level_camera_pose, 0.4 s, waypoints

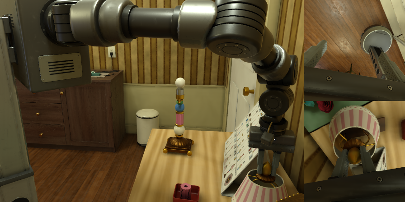R 320 415 643, 0 100 0, -95 0 32, 25. L -406 91 1421, 0 100 0, 59 0 -81, 110. Base. Camera 1364, 0 31 95, 100 1 0
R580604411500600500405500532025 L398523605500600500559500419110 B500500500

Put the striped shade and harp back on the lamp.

R555583419500600500400500500000
